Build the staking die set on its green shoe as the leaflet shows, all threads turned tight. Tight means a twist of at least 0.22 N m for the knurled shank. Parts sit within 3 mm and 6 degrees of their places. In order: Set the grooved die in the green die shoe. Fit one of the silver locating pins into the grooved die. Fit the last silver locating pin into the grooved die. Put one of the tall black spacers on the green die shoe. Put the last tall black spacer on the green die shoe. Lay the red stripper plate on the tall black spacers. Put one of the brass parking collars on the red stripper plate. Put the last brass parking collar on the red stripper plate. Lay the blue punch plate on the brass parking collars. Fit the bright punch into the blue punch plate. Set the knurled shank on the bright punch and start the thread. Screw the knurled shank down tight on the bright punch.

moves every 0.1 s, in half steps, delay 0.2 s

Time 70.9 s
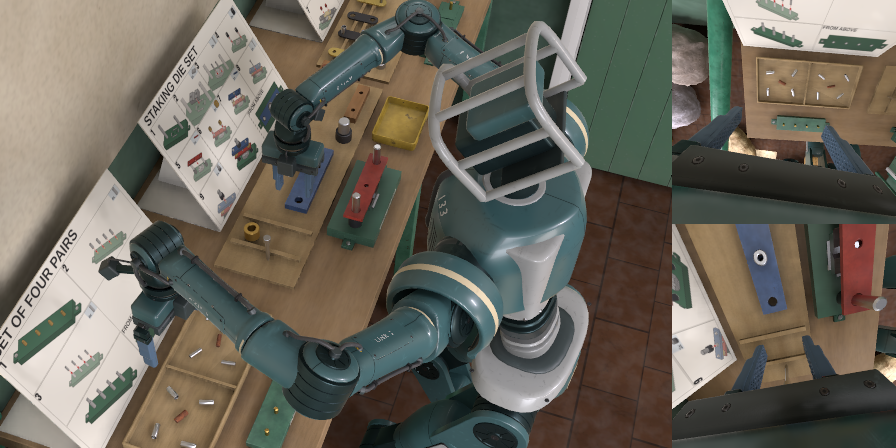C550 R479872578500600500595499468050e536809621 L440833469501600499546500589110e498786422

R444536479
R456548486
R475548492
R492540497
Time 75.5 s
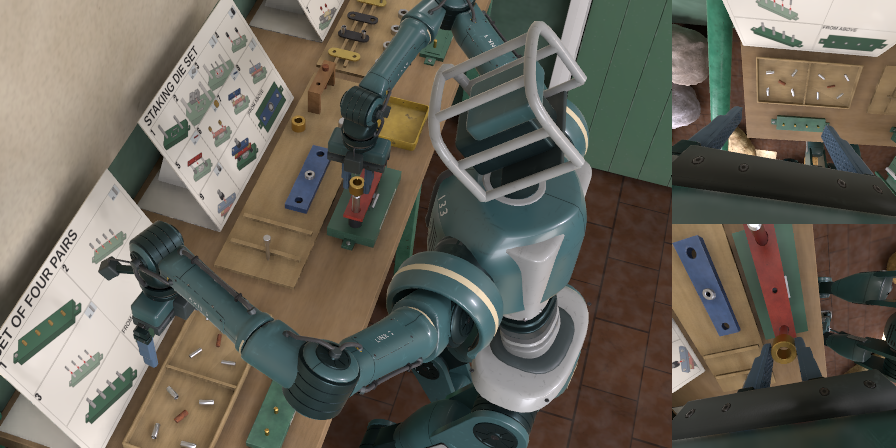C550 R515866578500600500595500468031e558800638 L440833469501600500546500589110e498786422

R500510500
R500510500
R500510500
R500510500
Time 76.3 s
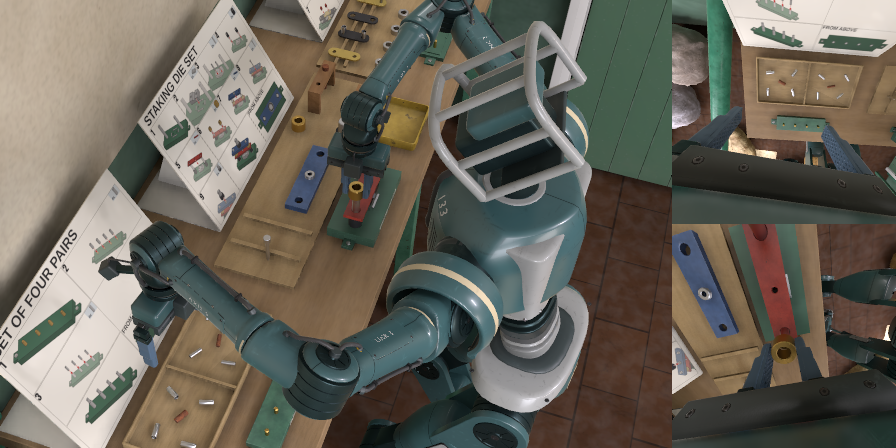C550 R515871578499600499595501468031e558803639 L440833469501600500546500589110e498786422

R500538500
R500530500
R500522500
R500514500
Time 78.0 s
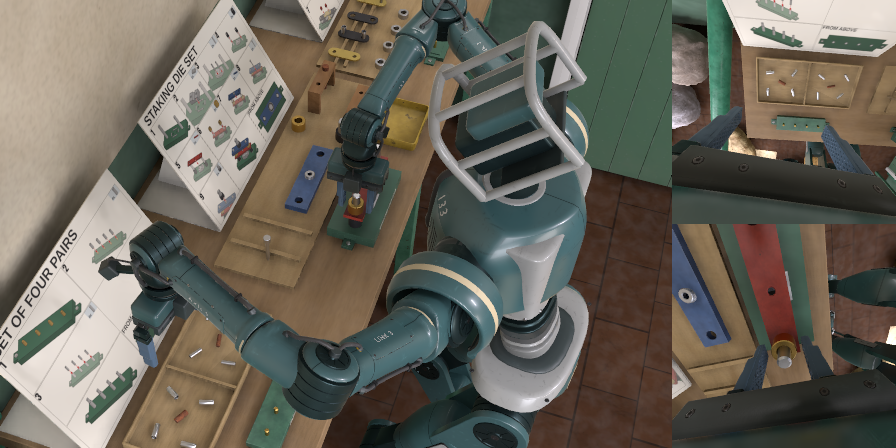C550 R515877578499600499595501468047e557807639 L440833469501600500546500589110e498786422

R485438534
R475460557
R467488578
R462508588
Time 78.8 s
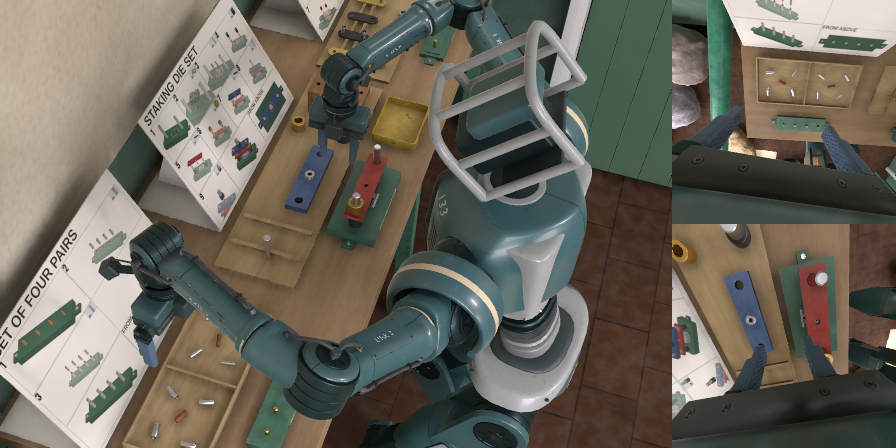C550 R503868604499600499595501468051e567806645 L440833469501600500546500589110e498786422

R461524592e500512502
R463524590e496512500
R461524590
R461524590
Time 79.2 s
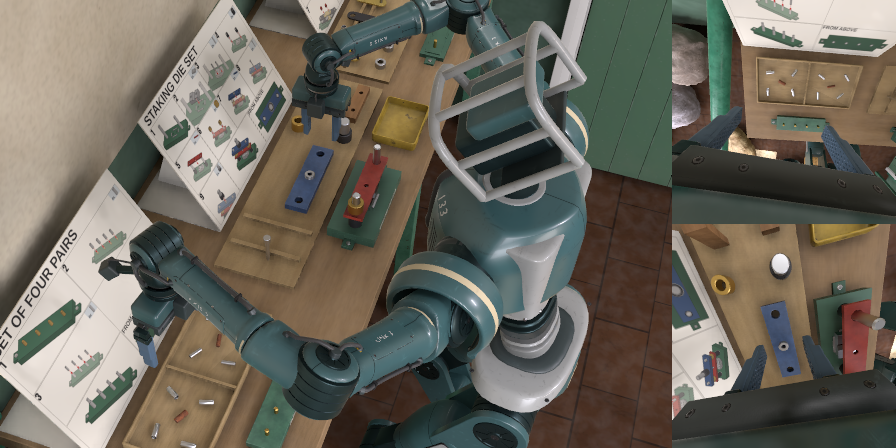C550 R495873624500600499595500468051e567809645 L440833469501600500546500589110e498786422

R466524582
R469524571502500500500
R472526561
R477530548
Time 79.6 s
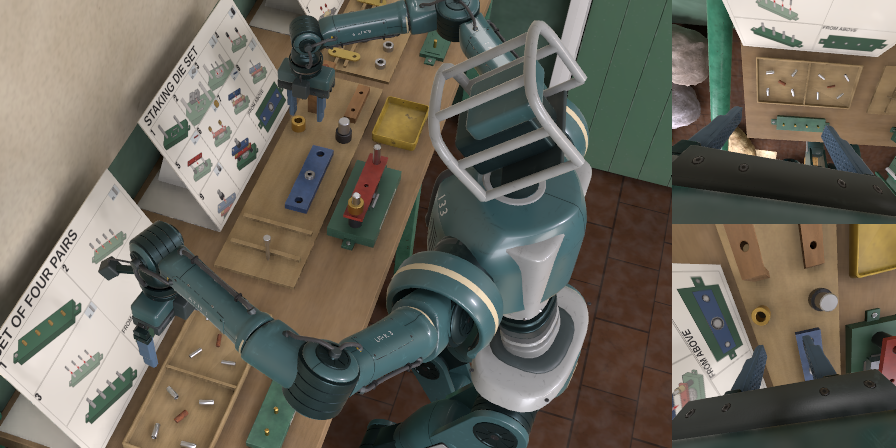C550 R488878642500600499595499468051e562814643 L440833469501600500546500589110e498786422

R487532527
R495530511
R500518502
R500506500
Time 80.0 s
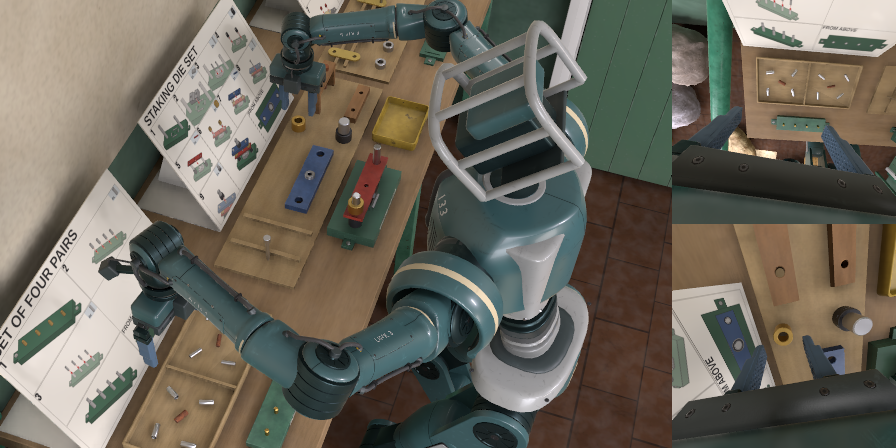C550 R485885649500600500595499468051e558818642 L440833469501600500546500589110e498786422

hold
hold
R500514500
R500526500
R500536500
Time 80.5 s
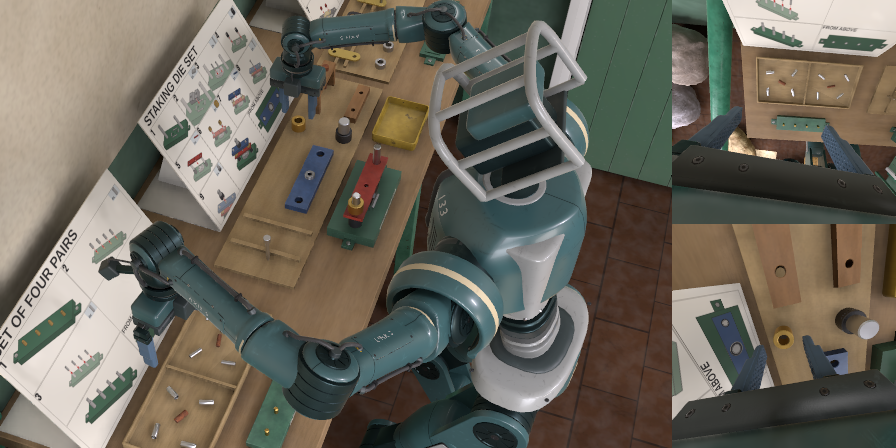C550 R485886649500600500595500468051e558819642 L440833469501600500546500589110e498786422

R500538500
R500530500
R500520500
hold
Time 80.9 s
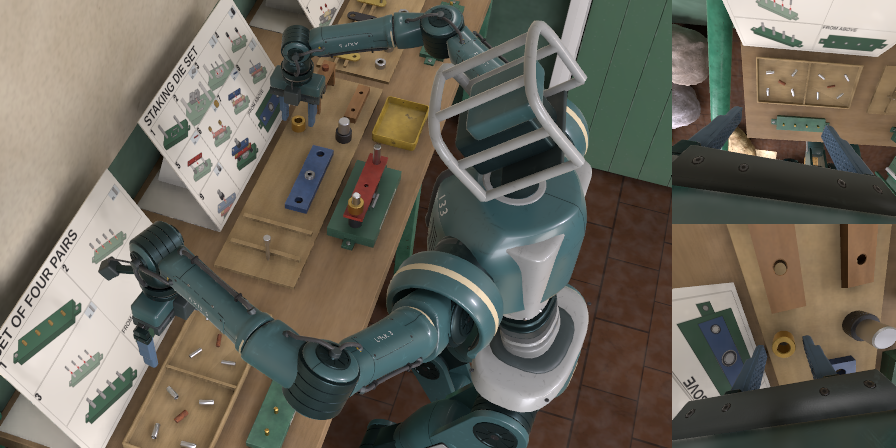C550 R484893649500600500595500468051e557822641 L440833469501600500546500589110e498786422

R500504498
R500500500500500500460
R500500500500500500460
R500500500500500500460
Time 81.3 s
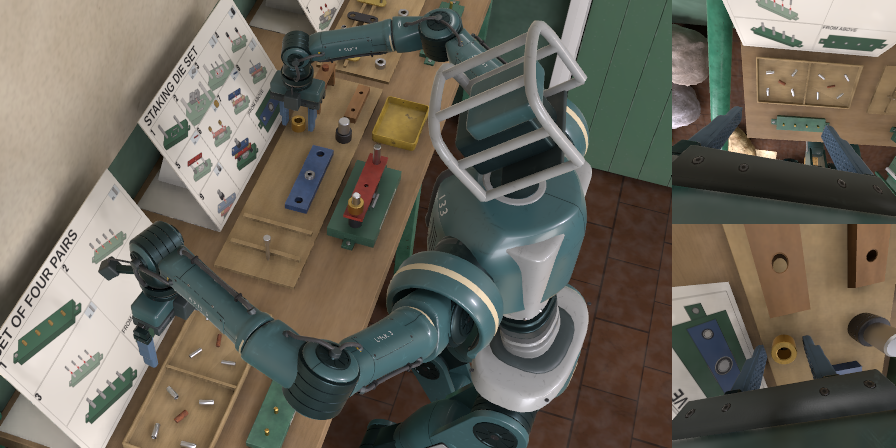C550 R484895649500600500595500468051e557823641 L440833469501600500546500589110e498786422

R500500500500500500461
R500500500
hold
hold
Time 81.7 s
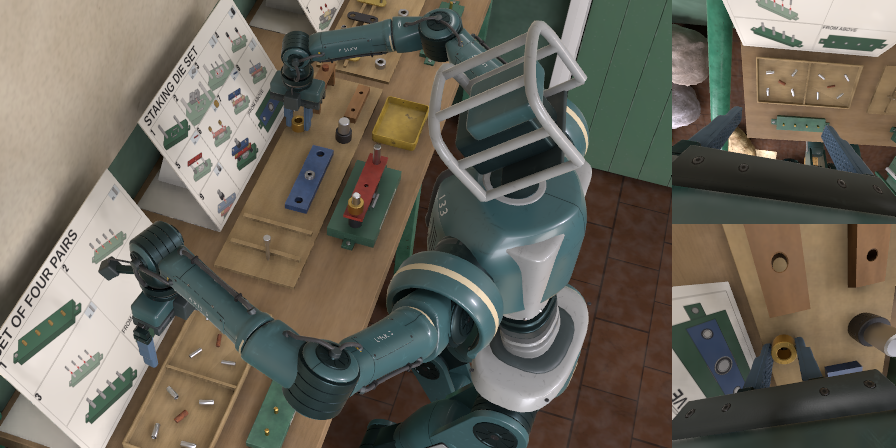C550 R484895649500600500595500468031e557823641 L440833469501600500546500589110e498786422

hold
R504484498
R509466491
R526450475
R544444460
R559444446
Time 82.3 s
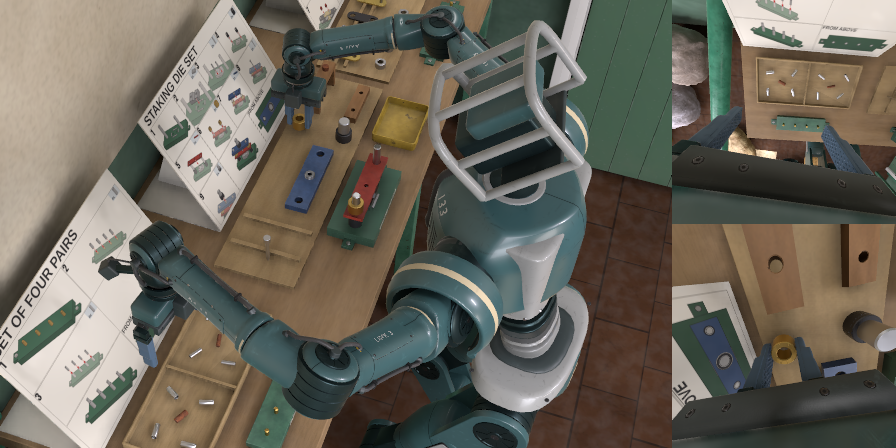C550 R486890648500600500595500468031e561819643 L440833469501600500546500589110e498786422

R566448439e562464522
R570452437e560468518
R570454435e558474514
R570452435500500500500
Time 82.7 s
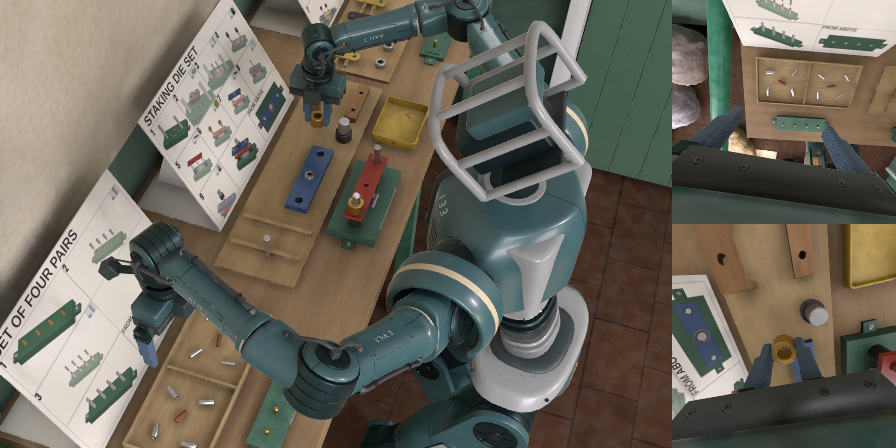C550 R499879636500600501595501468031e574812648 L440833469501600500546500589110e498786422

R570454435
R568456437
R565460441
R557470448
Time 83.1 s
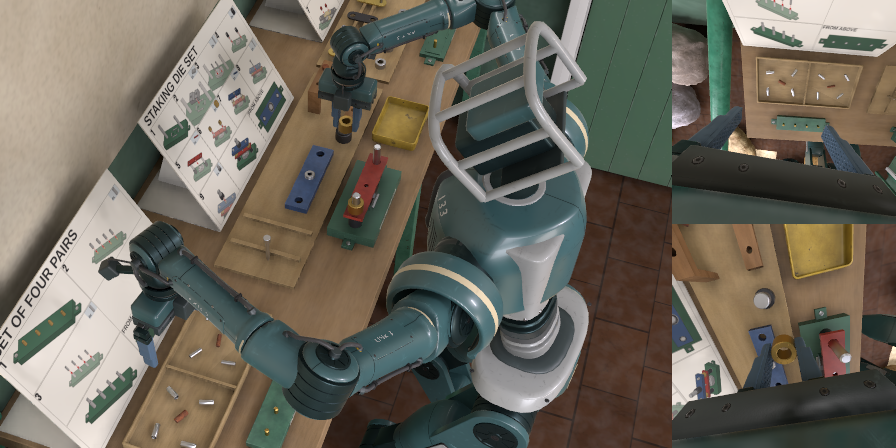C550 R514869622499600501595501468031e585808650 L440833469501600500546500589110e498786422

R548482457
R529500471
R515512485e506498501
R505512493
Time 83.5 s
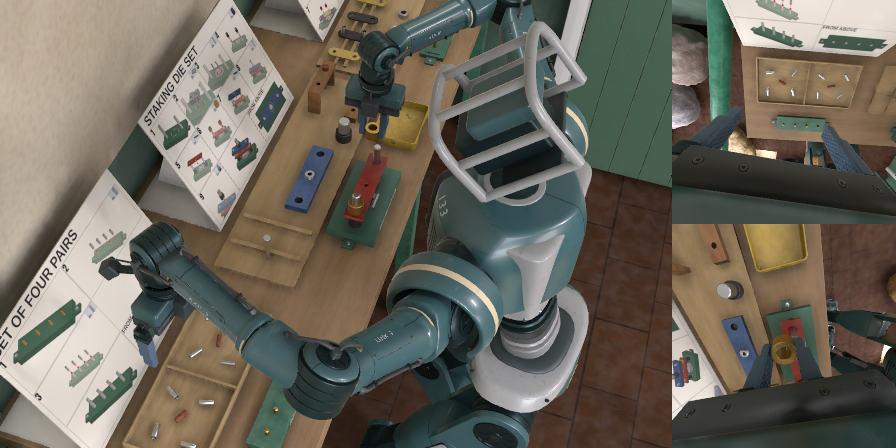C550 R525864612499600501595501468031e590808651 L440833469501600500546500589110e498786422

hold
hold
hold
R500504502498500502500
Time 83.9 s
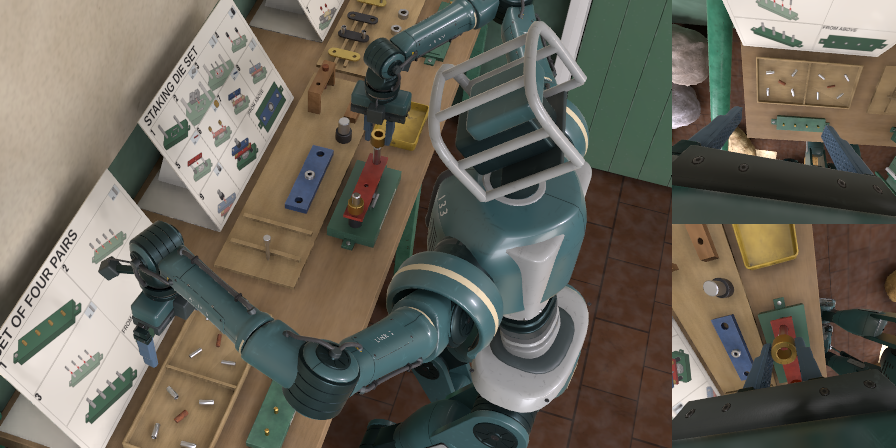C550 R526866611500600501595501468031e590807650 L440833469501600500546500589110e498786422

R500508502496500502500
R500510502
R498510502
R500510500
R500512500
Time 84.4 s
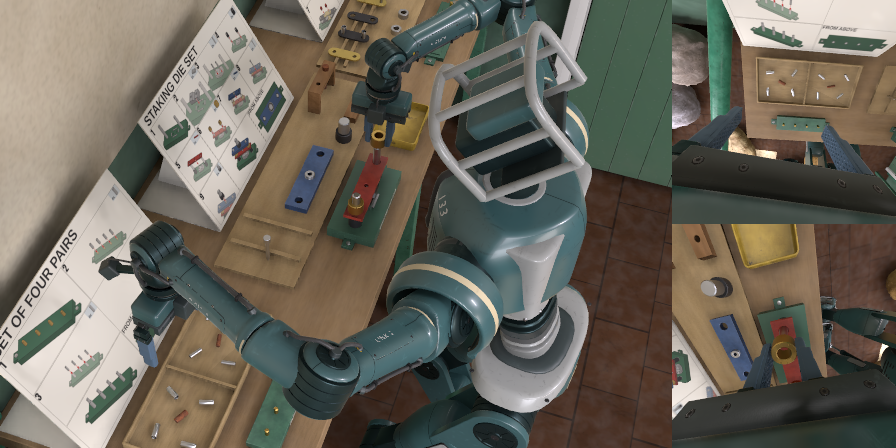C550 R526868611499600499595501468031e591809651 L440833469501600500546500589110e498786422

R500514500
R500518500
R500530500
R500540500
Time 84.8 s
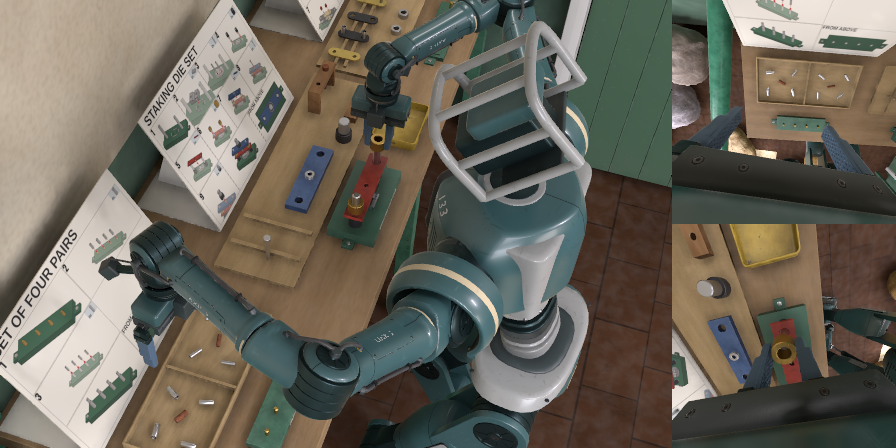C550 R526871611499600499595501468031e591810651 L440833469501600500546500589110e498786422

R500538500
R500530500
R500520500
R500514500
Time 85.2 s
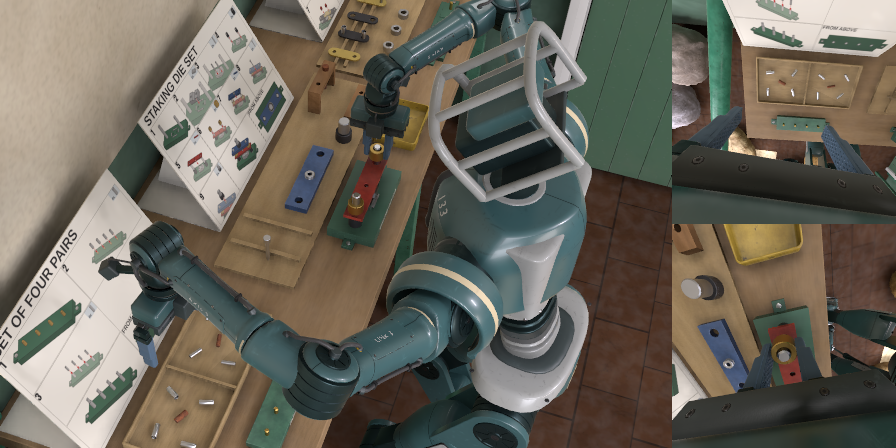C550 R526878611499600499595501468031e589813651 L440833469501600500546500589110e498786422

hold
hold
hold
R500504502500500500515
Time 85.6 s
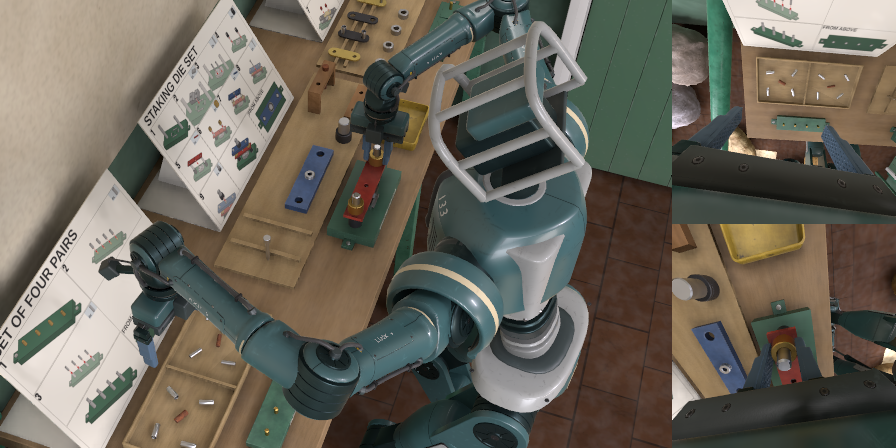C550 R526881611499600499595501468031e589814651 L440833469501600500546500589110e498786422

hold
R500502500
hold
hold
hold
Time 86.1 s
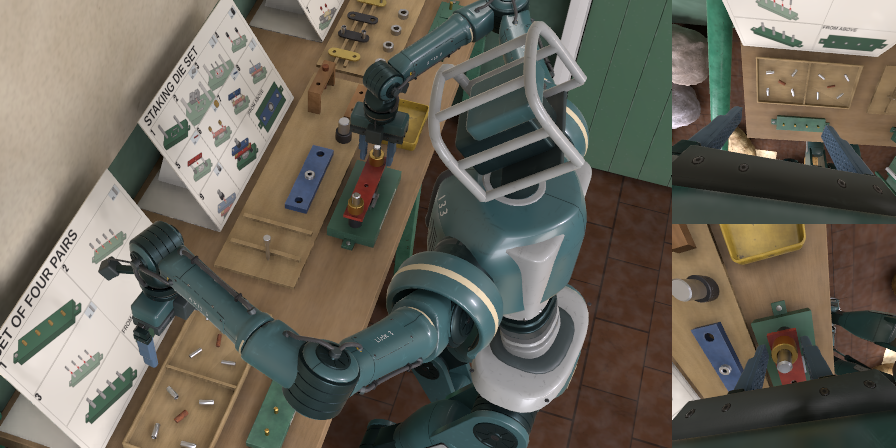C550 R526881611499600499595501468046e589814651 L440833469501600500546500589110e498786422

R500480500
R500456500e508478499
R494434501e502470496
R484426500500500500521e493468495
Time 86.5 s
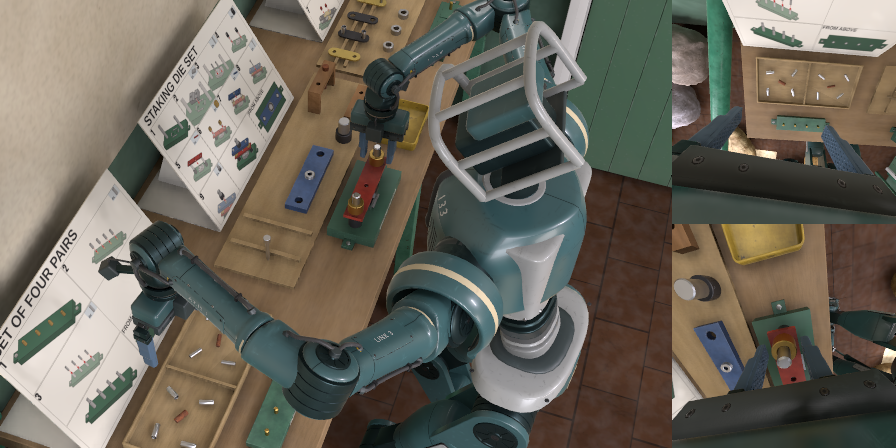C550 R526877611498600499595501468046e590812651 L440833469501600500546500589110e498786422

R456446498
R425476497500500498500
R407506497502500498500
R401526496
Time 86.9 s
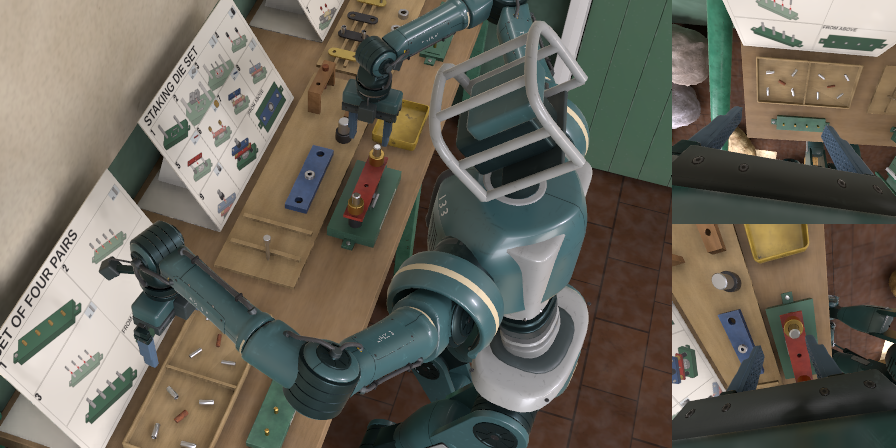C550 R517865611499600499595501468066e582806649 L440833469501600499546500589110e498786422

R409538497
R423542497500500500500
R440550498
R456556500e456520480
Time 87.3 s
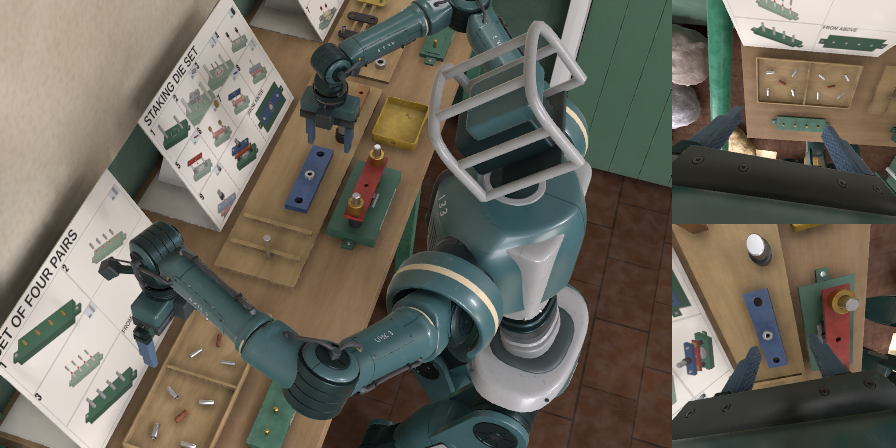C550 R498872610500600499595500468067e564809644 L440833469501600499546500589110e498786422

R476554500
R492544501
R500526500
R500508500
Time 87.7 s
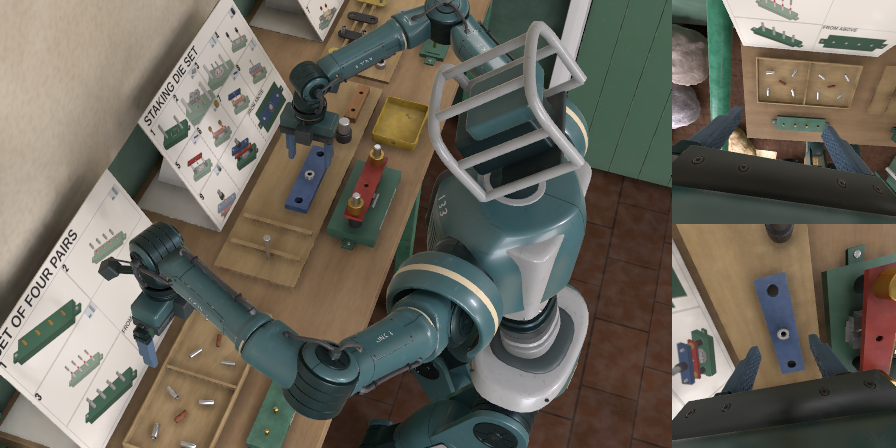C550 R491883610500600499595500468067e558813641 L440833469501600500546500589110e498786422

hold
hold
R500516500
R500534500
R500546502
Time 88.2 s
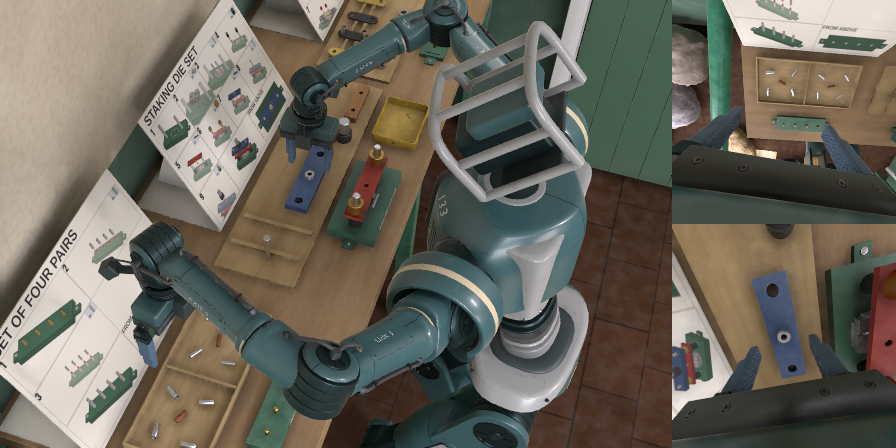C550 R491884610500600500595500468067e558814641 L440833469501600500546500589110e498786422

R500546502
R500538500
R500526498
R500512500
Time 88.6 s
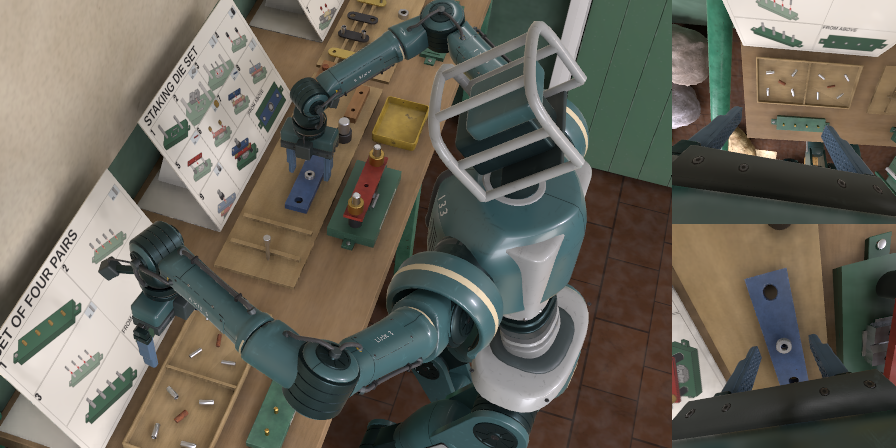C550 R491894610500600500595500468067e557819641 L440833469501600500546500589110e498786422

R500504500
hold
R500500500502500500460
R500500500502500500460
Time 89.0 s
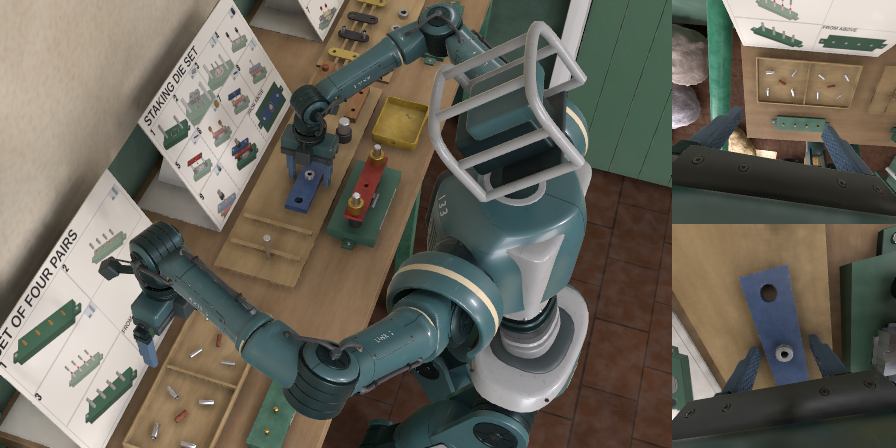C550 R491896610500600500595500468067e556820641 L440833469501600500546500589110e498786422

R500500500500500500460
R500500500500500500460
R500500500500500500460
R500500500500500500490
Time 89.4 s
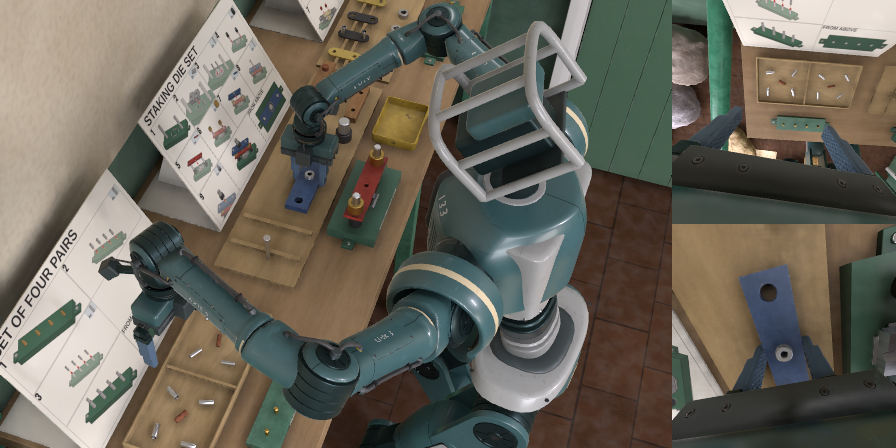C550 R491896610500600500595500468048e556819640 L440833469501600500546500589110e498786422

R500500500500500500490
R500500500500500500490
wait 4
R500484500
R500464500
R498432498
R504404496
R517398490e521450506
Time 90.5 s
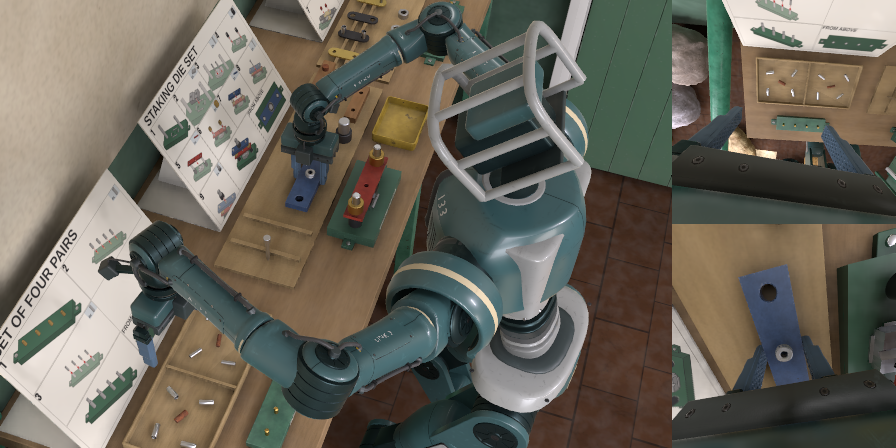C550 R491892610500600500595500468048e557817641 L440833469501600499546500589110e498786422

R536406480e531450509
R557424470e539458512
R571440463e544468514
R578456458e544478514
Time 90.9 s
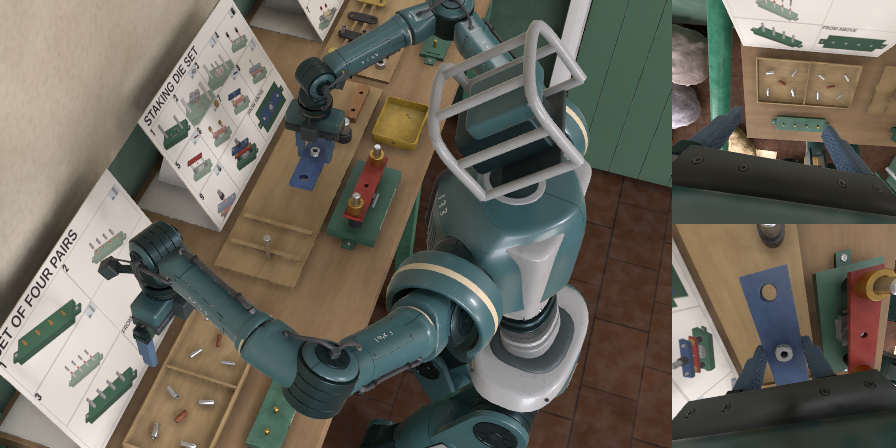C550 R497873607500600500595501468048e564807643 L440833469501600499546500589110e498786422

R580468458e539486512
R571480463500502500500e533486509
R557490468
R538504478500500500500
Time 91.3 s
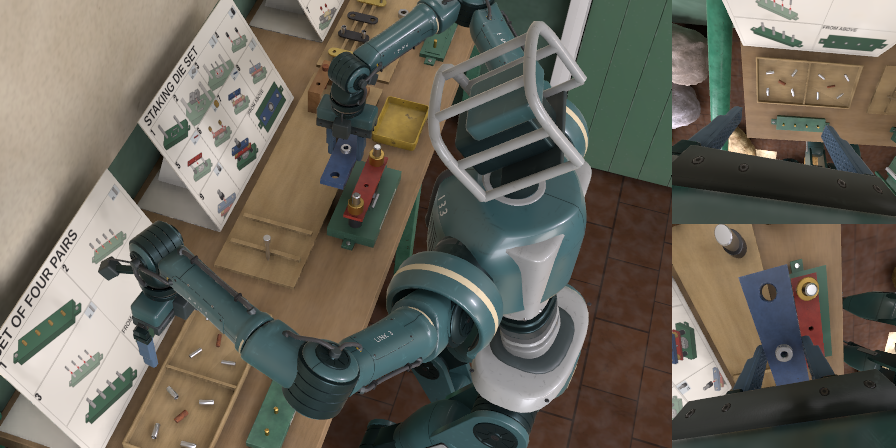C550 R514865598500600501595501468048e572803646 L440833469501600499546500589110e498786422

R519512488
R506510495
hold
hold
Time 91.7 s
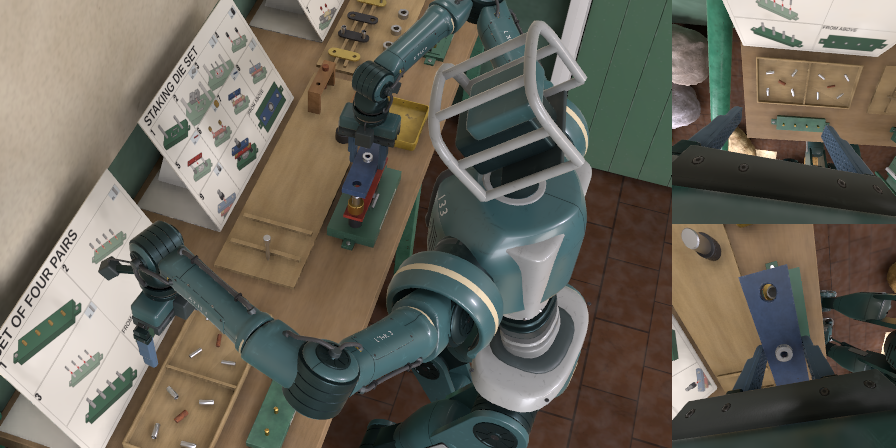C550 R521867594499600501595501468048e574804646 L440833469501600499546500589110e498786422

hold
R500498500
R500502500
R500506498
R500506498
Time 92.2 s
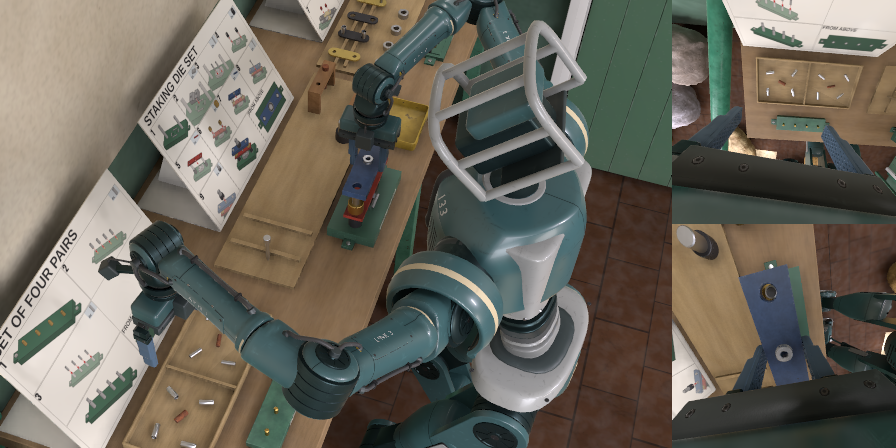C550 R520868594499600501595501468048e574804646 L440833469501600499546500589110e498786422

R500504500
R500504500
R500506500
R502508498
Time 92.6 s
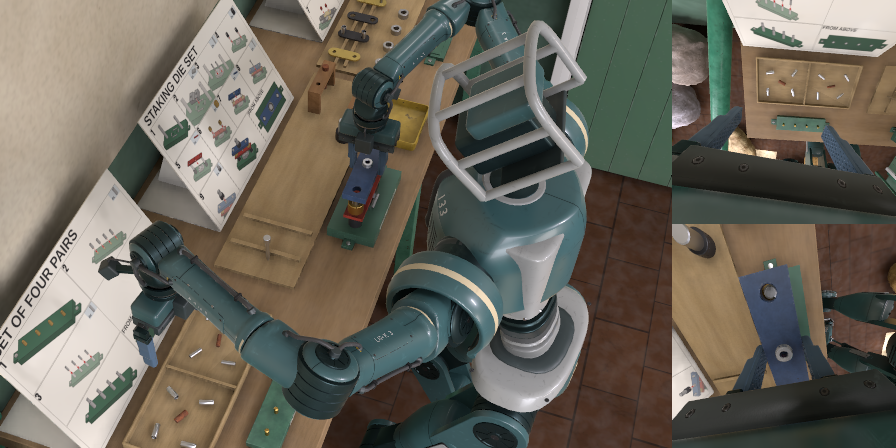C550 R520870594499600501595501468048e573805647 L440833469501600499546500589110e498786422

R500512500
R500516500
R500512500
R500508500
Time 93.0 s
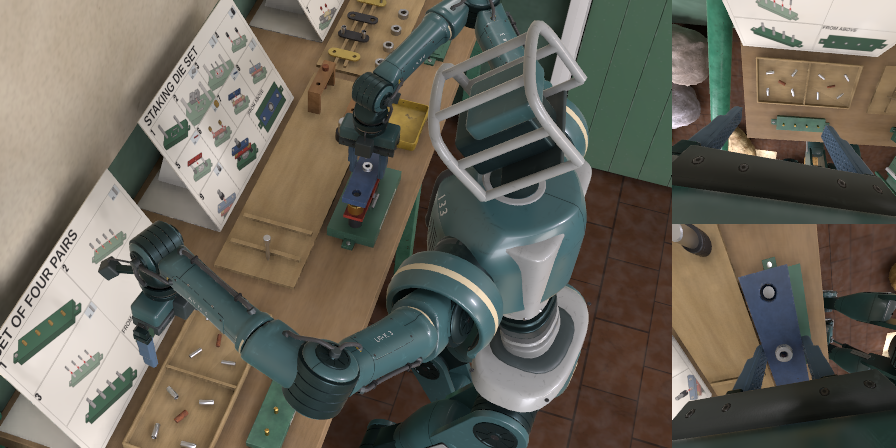C550 R520874594499600501595501468048e573807647 L440833469501600499546500589110e498786422

hold
hold
hold
R502502500500500500514
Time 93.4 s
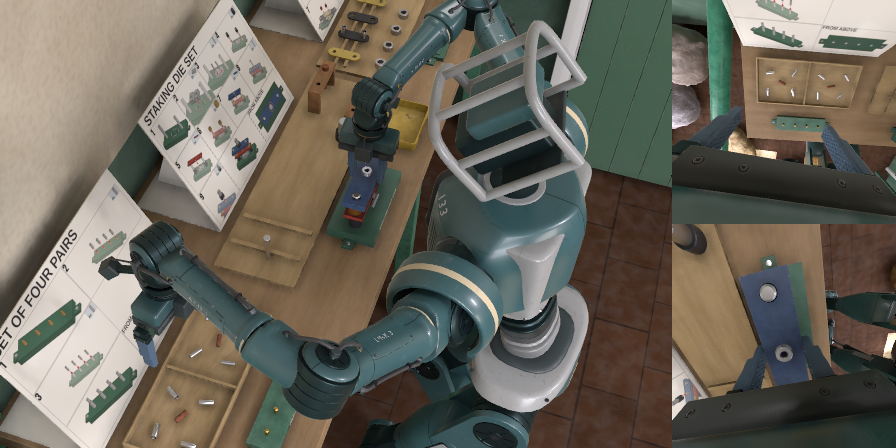C550 R520876594499600501595501468048e572808647 L440833469501600499546500589110e498786422

hold
hold
R500500500
hold
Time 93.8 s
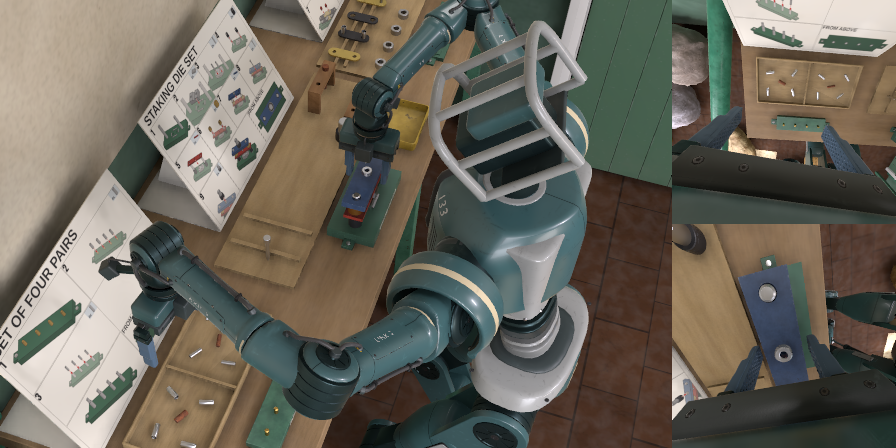C550 R520876594499600501595501468062e573808647 L440833469501600500546500589110e498786422

hold
R500484500
R498466498
R489458491
R476462480500500500471
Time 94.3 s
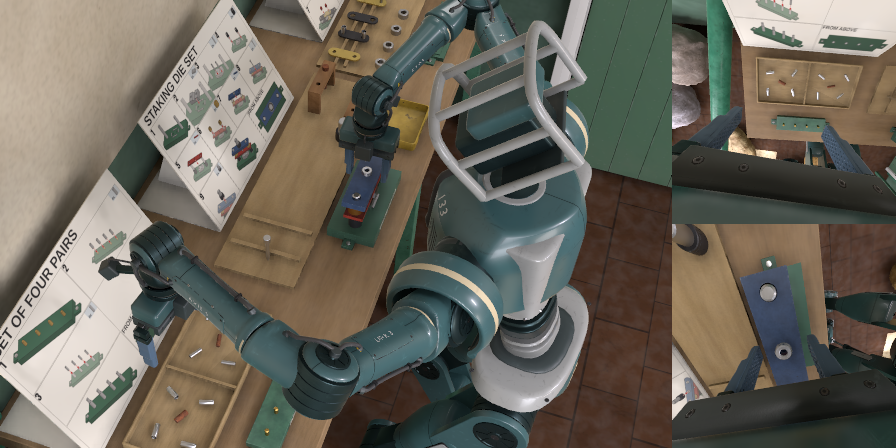C550 R520872594499600501595501468062e573807647 L440833469501600500546500589110e498786422

R452472464e447472471
R431484448
R422494439
R420500438
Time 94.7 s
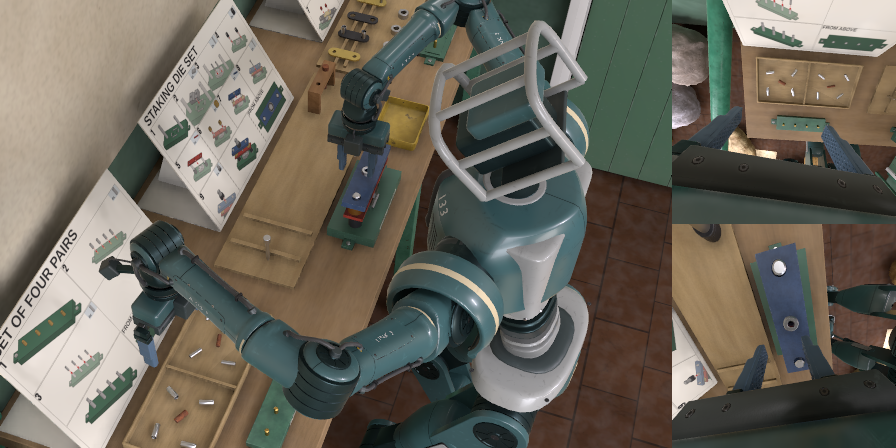C550 R511866587499600501595501468039e562802641 L440833469501600499546500589110e498786422

R420504439
R420504439
R420502438
R420504438500500500500
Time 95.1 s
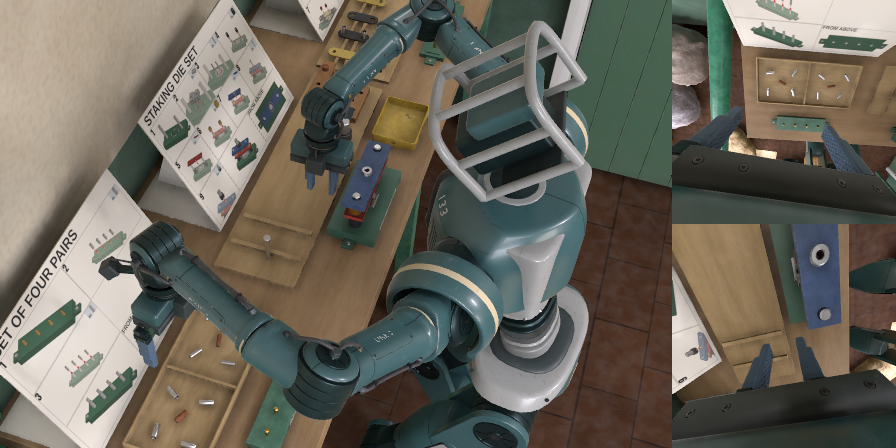C550 R493866573500600500595500468033e544802628 L440833469501600499546500589110e498786422

R426506445
R437508452
R446512459
R455520466
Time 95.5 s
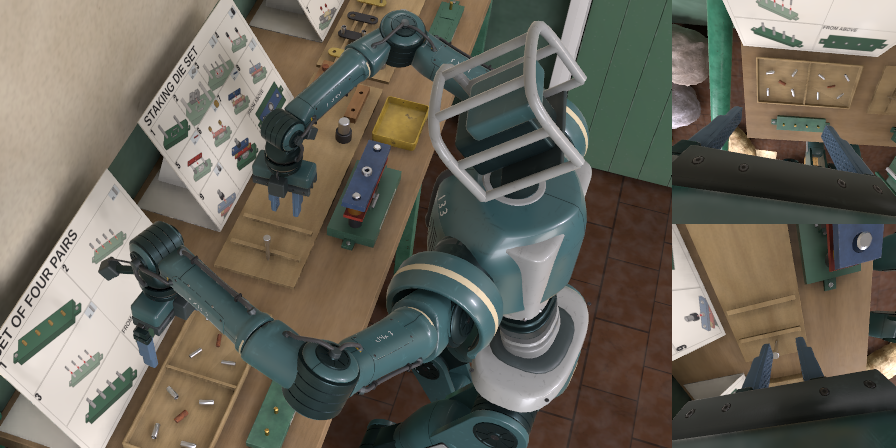C550 R478867561501600500595499468033e531805612 L440833469501600499546500589110e498786422

R472528481
R489528493
R498518500
hold
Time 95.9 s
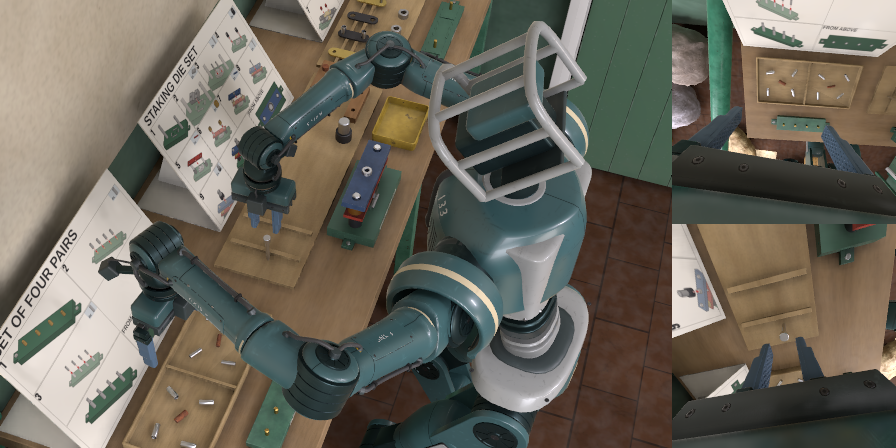C550 R471872556500600500595500468033e527809605 L440833469501600499546500589110e498786422

hold
hold
R502510500e500500500
R502522500e500502500
R502528500
